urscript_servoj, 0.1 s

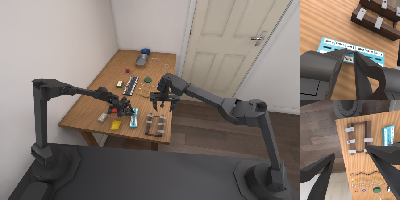R joints 56 37 51 0 93 54, 351 -32 189, -1 -1 -100, -4 100 -1, 66. L joints 25 29 108 62 39 71, 432 167 40, 5 -64 -77, -100 -8 1, 16. Camera -126 6 730, 71 5 -70, 8 -100 0
servoj([0.9852, 0.6487, 0.8900, -0.0004, 1.6148, 0.9457]) # right
rq_move(0) # right
servoj([0.4420, 0.5013, 1.8872, 1.0889, 0.6854, 1.2377]) # left
rq_move(194) # left

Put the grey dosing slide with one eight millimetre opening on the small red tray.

servoj([0.4414, 0.4759, 1.8747, 1.0344, 0.7162, 1.2963]) # left
rq_move(198) # left
